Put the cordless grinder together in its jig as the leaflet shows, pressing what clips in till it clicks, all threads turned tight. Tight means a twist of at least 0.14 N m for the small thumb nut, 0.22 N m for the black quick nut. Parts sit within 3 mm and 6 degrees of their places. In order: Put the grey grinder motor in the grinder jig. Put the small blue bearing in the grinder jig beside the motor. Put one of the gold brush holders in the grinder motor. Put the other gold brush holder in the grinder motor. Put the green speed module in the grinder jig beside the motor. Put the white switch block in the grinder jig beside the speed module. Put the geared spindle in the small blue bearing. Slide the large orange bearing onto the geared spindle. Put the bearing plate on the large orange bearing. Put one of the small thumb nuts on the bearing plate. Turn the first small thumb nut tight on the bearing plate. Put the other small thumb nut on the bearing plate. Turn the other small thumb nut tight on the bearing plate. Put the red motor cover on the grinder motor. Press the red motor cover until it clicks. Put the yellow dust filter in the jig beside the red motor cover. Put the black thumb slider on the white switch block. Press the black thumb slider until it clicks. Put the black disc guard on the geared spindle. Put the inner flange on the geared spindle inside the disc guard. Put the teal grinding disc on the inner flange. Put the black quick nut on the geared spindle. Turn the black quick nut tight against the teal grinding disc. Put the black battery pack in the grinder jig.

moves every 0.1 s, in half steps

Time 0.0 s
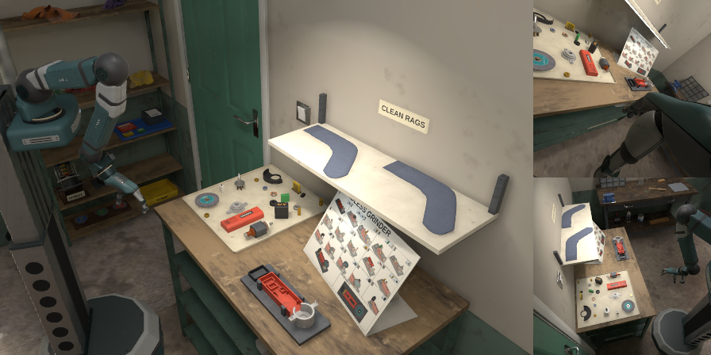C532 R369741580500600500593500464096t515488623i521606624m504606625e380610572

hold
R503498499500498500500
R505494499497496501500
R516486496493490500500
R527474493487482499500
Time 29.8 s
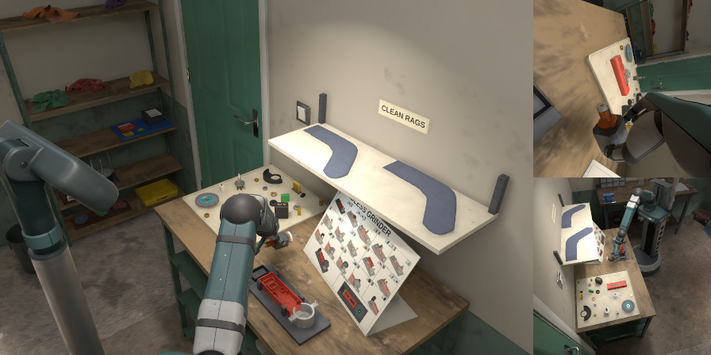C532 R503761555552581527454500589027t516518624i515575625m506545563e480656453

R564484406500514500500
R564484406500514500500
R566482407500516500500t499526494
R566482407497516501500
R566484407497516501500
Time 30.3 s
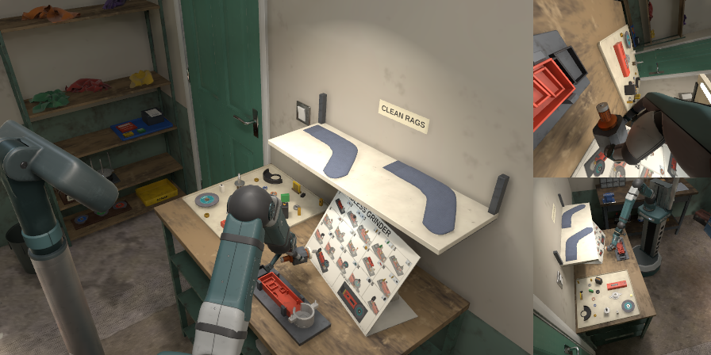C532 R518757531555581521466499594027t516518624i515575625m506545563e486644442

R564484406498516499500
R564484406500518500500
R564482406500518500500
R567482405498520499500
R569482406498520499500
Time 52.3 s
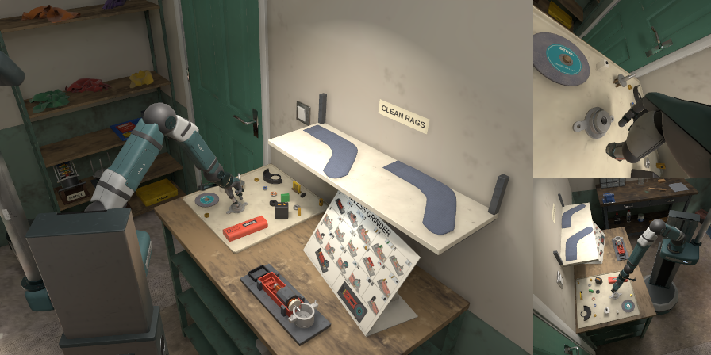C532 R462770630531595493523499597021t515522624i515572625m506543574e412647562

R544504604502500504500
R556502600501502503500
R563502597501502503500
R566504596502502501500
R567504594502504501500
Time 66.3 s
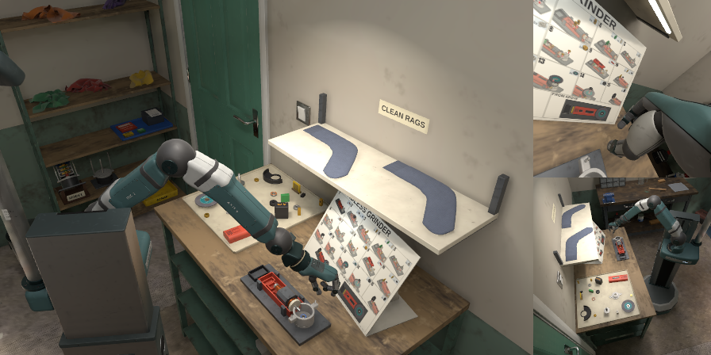C532 R535753484513599504596489474014t515526625i515567626m506543574e436645497

R537478501527528491500
R537480501527528491500
R535482500524526491500
R532484501521522492500
R522488499515516495500
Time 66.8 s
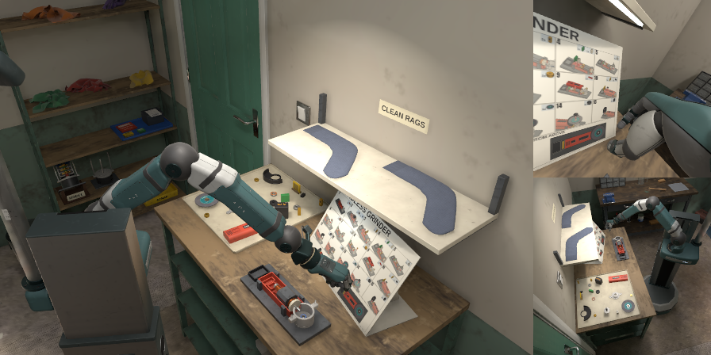C532 R545747485524594523585491448014t515526625i515567626m506543574e438647497

R512492500509508496500
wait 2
R500500500
R500500500500500500500
hold
B500500507
B500500521
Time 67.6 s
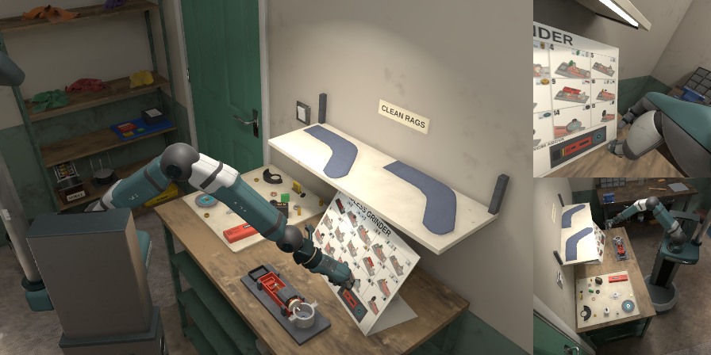C532 R546746485525594525584491446014t515526625i515567626m506543574e438647497

B500500537
R501500503 B500500551
R501500503 B500500562
B500500572
R499500502 B500500577
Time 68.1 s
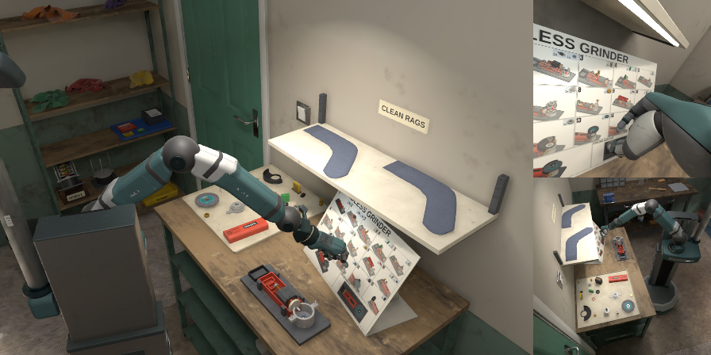C532 R545746517520594529592491463014t515526625i515567626m506543574e437647509

B500500578
B500500576
B500500571
B500500563
B500500552
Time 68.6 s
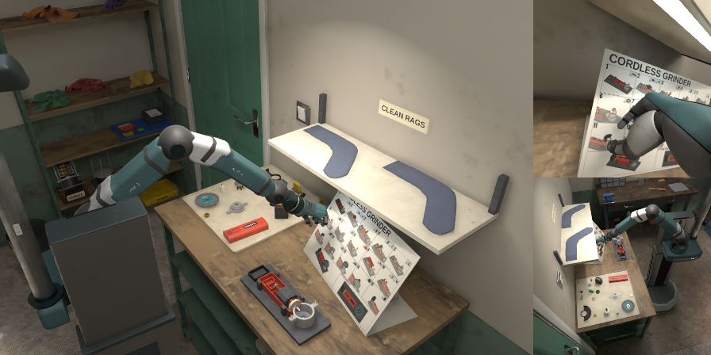C532 R533746561512594533599491488014t515526625i515567626m506543574e431647525

B500500540
R501500498 B500500524
B502500509
R502500497 B510500501
B524500499
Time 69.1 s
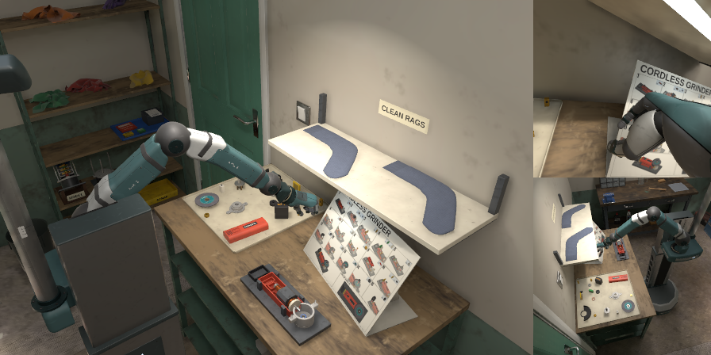C532 R527747573510594534600491496014t515526625i515567626m506543574e427647530

B539500499
B552500499
B559500499
B562500499
B561500500
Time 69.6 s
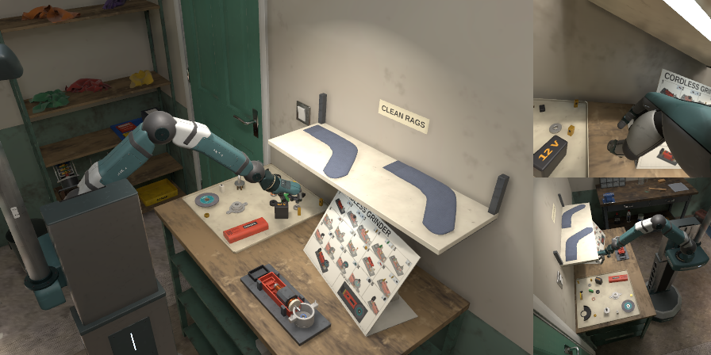C532 R514747592510594534600491496014t515526625i515567626m506543574e413648551

B557500500
B547500500
B534500500
B518500500
hold
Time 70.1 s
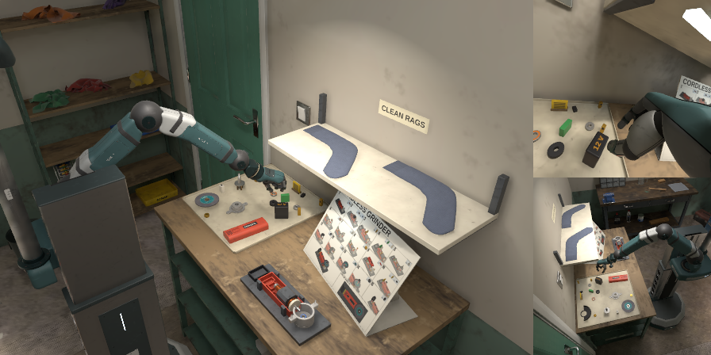C532 R500746612510594534599491495014t515526625i515567626m506543574e401648568

hold
R500500500
hold
hold
hold
